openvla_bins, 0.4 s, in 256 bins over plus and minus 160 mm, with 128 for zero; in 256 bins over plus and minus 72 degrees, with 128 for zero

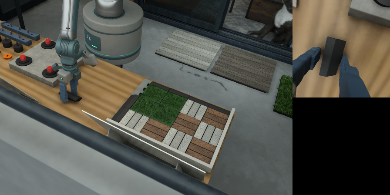R -340 -25 1306, -9 72 69, 48 -57 66, 53. Base. Camera 919, 8 -72 -68

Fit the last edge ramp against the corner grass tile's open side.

128 129 128 128 128 128 36 128 128 128
